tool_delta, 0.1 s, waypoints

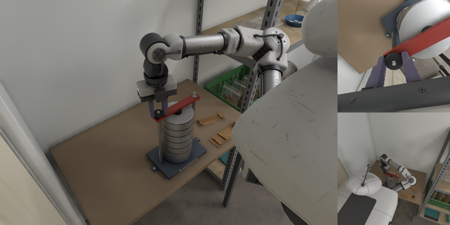R -42 522 564, 0 100 -1, 94 0 34, 31. Base. Camera 809, -1 68 73, 100 2 0

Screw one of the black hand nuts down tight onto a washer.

R499499499499499530470 B499500500
